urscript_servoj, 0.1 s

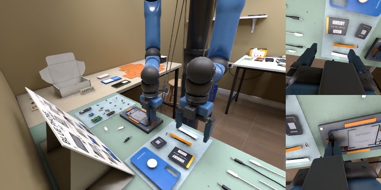R joints -39 16 79 0 -95 39, 433 69 839, 0 0 -100, 0 -100 0, 7. L joints 10 4 106 0 -110 -10, 451 282 902, 0 0 -100, 0 -100 0, 94. Torso joints 747. Base. Camera 834 442 1252, -61 -64 -46, -70 71 -6
servoj([-0.6809, 0.2778, 1.3793, -0.0016, -1.6628, 0.6835]) # right
rq_move(237) # right
servoj([0.1767, 0.0752, 1.8424, 0.0000, -1.9130, -0.1800]) # left
rq_move(0) # left
set_torso([0.747])
set_base([0.000, 0.000, 0.0000])

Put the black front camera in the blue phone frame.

servoj([-0.6802, 0.2805, 1.3683, -0.0008, -1.6541, 0.6830]) # right
rq_move(243) # right
set_base([0.000, 0.000, 0.0003])
